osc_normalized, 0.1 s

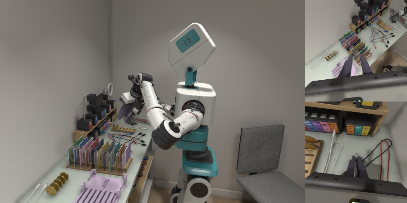R 578 -559 21, 58 -6 -82, -10 -99 0, 10. L 408 212 370, 47 -33 -82, -57 -82 0, 30. Base. Camera 128 1218 767, 12 -95 -29, -99 -14 5

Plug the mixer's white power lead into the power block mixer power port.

[-0.003, 0.034, 0.047, 0.001, -0.016, 0.014, 1.00, 0.000, 0.000, 0.000, 0.000, 0.000, 0.000, 0.53, 0.000, 0.000, 0.000]
